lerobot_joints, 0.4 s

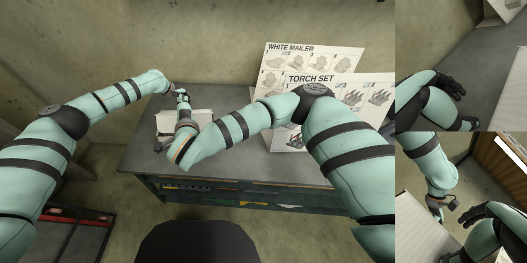R joints 96 27 -87 119 60 -135 157, 490 47 166, 67 3 -74, 74 3 67, 58, tips 13 4 105, 18 74 106, 3 75 105. L joints 82 38 -68 63 101 -55 31, 658 62 61, -12 -23 -97, -89 46 0, 40, tips 13 -13 105, 18 -66 105, 3 -65 105. Torso joints 230. Base. Head 0 43. Camera 149 1 488, 63 0 -78, 0 -100 0
{"right_j1.pos": 96.1, "right_j2.pos": 26.7, "right_j3.pos": -86.5, "right_j4.pos": 119.1, "right_j5.pos": 59.6, "right_j6.pos": -135.4, "right_j7.pos": 157.1, "right_grip.pos": 72, "right_thumb_x.pos": 12.9, "right_thumb_y.pos": 3.7, "right_thumb_z.pos": 104.5, "right_index_x.pos": 17.9, "right_index_y.pos": 74.5, "right_index_z.pos": 105.5, "right_middle_x.pos": 3.5, "right_middle_y.pos": 74.9, "right_middle_z.pos": 105.4, "left_j1.pos": 82.0, "left_j2.pos": 37.9, "left_j3.pos": -67.6, "left_j4.pos": 63.0, "left_j5.pos": 101.5, "left_j6.pos": -54.9, "left_j7.pos": 30.8, "left_grip.pos": 49, "left_thumb_x.pos": 12.7, "left_thumb_y.pos": -13.1, "left_thumb_z.pos": 104.7, "left_index_x.pos": 17.8, "left_index_y.pos": -65.6, "left_index_z.pos": 105.3, "left_middle_x.pos": 3.0, "left_middle_y.pos": -65.3, "left_middle_z.pos": 105.2, "t1.pos": 229.6, "forward.pos": 0.0, "left.pos": 0.0, "turn_left.pos": 0.0, "pan.pos": 0.0, "tilt.pos": 43.0}

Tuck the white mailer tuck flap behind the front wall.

{"right_j1.pos": 92.8, "right_j2.pos": 26.4, "right_j3.pos": -85.9, "right_j4.pos": 116.5, "right_j5.pos": 55.4, "right_j6.pos": -130.2, "right_j7.pos": 152.1, "right_grip.pos": 73, "right_thumb_x.pos": 13.1, "right_thumb_y.pos": 3.5, "right_thumb_z.pos": 104.6, "right_index_x.pos": 17.8, "right_index_y.pos": 74.6, "right_index_z.pos": 105.5, "right_middle_x.pos": 3.4, "right_middle_y.pos": 75.0, "right_middle_z.pos": 105.4, "left_j1.pos": 82.4, "left_j2.pos": 39.7, "left_j3.pos": -70.2, "left_j4.pos": 66.6, "left_j5.pos": 100.8, "left_j6.pos": -53.0, "left_j7.pos": 33.2, "left_grip.pos": 49, "left_thumb_x.pos": 12.5, "left_thumb_y.pos": -13.0, "left_thumb_z.pos": 104.7, "left_index_x.pos": 18.2, "left_index_y.pos": -65.6, "left_index_z.pos": 105.3, "left_middle_x.pos": 3.0, "left_middle_y.pos": -65.2, "left_middle_z.pos": 105.2, "t1.pos": 230.4, "forward.pos": 0.0, "left.pos": 0.1, "turn_left.pos": 0.0, "pan.pos": 0.0, "tilt.pos": 42.9}
